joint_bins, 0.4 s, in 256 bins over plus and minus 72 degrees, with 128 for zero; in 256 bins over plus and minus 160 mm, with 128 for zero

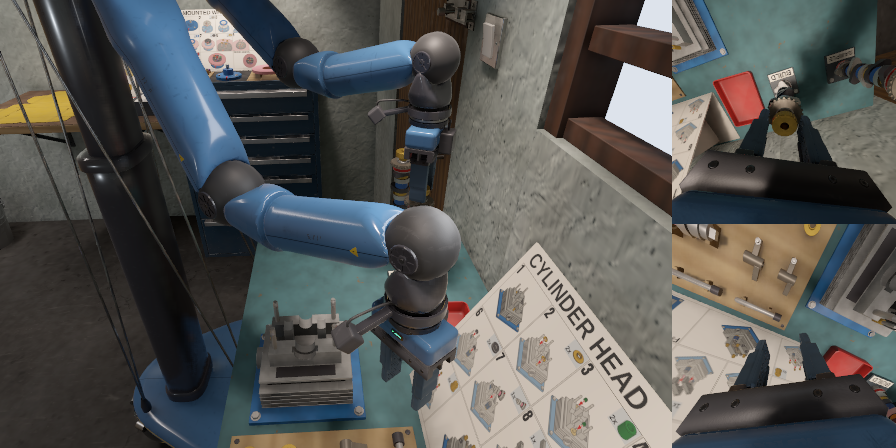R joints 40 24 81 0 -105 -78, 460 -540 121, 0 0 -100, -61 80 0, 43. L joints -44 51 55 0 -105 18, 529 -213 233, 0 0 -100, 43 90 0, 41. Torso joints 787. Base. Camera 376 -882 589, 0 84 -54, 100 -1 -2

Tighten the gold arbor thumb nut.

128 128 128 128 128 128 117 128 129 127 128 128 208 110 128 128 128 128
